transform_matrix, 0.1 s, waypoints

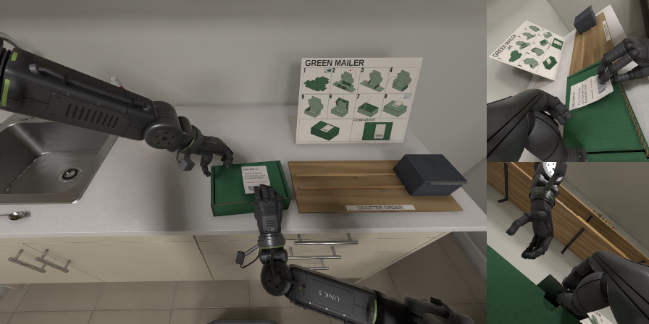R 439 -38 994, 96 11 -24, 24 2 97, 0, tips 13 34 104, 17 44 105, 3 44 105, -10 42 102, -23 41 92. L 483 70 1035, -1 0 -100, -56 83 1, 44, tips 12 -11 104, 18 -68 105, 3 -67 105, -10 -68 102, -23 -70 92. Base. Head 0 48. Camera 131 2 1448, 67 0 -74, 0 -100 0
right matrix: -0.110 0.243 0.964 0.439 0.994 0.023 0.108 -0.038 0.004 0.970 -0.244 0.994; gripper: 0.000; thumb: 0.013 0.034 0.104; index: 0.017 0.044 0.105; middle: 0.003 0.044 0.105; ring: -0.010 0.042 0.102; little: -0.023 0.041 0.092
left matrix: -0.829 -0.560 -0.008 0.483 -0.560 0.829 0.004 0.070 0.004 0.008 -1.000 1.035; gripper: 0.044; thumb: 0.012 -0.011 0.104; index: 0.018 -0.068 0.105; middle: 0.003 -0.067 0.105; ring: -0.010 -0.068 0.102; little: -0.023 -0.070 0.092
base: 0.000 0.000 0.000
head: 0.000 0.832

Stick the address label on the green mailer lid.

right matrix: -0.110 0.244 0.964 0.440 0.994 0.022 0.108 -0.040 0.005 0.970 -0.245 0.994; thumb: 0.014 0.040 0.102; index: 0.017 0.041 0.104; middle: 0.003 0.041 0.104; ring: -0.010 0.043 0.102
left matrix: -0.831 -0.556 -0.003 0.496 -0.556 0.831 0.003 0.020 0.001 0.004 -1.000 1.020; middle: 0.003 -0.068 0.105
base: 0.001 -0.001 0.000
